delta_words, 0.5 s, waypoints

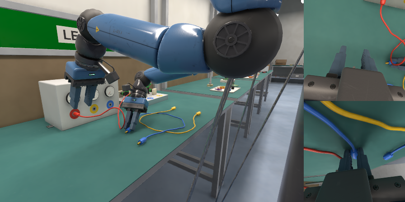R -90 260 602, -22 79 -58, 94 0 -35, 15. L -215 124 479, -35 90 25, 62 2 79, 34. Base. Camera 1078, 0 25 97, 100 1 0

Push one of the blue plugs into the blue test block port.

R right 2 up 49 away 16 tipaway 9 ccw 6 tipleft 8 close 15 L right 0
